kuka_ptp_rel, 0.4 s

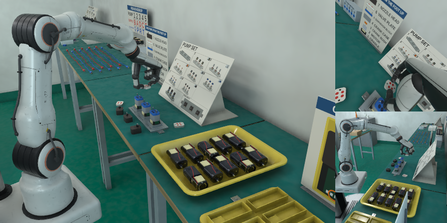R joints -24 7 100 -33 47 23, 634 225 100, -1 1 -100, 100 2 -1, 13, tips 24 43 155, 25 90 156, 9 64 89, -14 61 80, -31 60 72. Torso joints 308. Base. Camera -145 -846 585, 59 69 -42, 76 -65 -2

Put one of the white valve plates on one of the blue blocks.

PTP_REL {A1 -4.93, A2 -3.91, A3 4.36, A4 -13.48, A5 9.20, A6 19.96}
GRIP(0.0)
